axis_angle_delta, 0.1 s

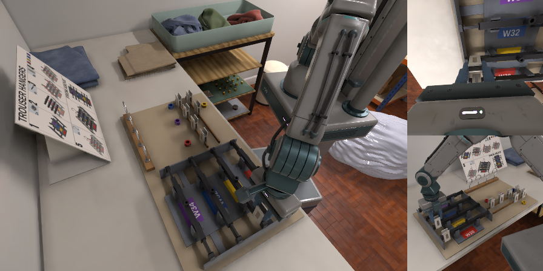R 391 440 113, 1 0 -100, 29 -96 0, 29. Base. Camera 602 630 647, -16 -64 -75, -98 20 4

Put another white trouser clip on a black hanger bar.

position: 0.0 0.0 -1.5; rotation: 0.60 -0.76 0.25 0.1; gripper: 0.0
base: 0.0 0.0 0.0
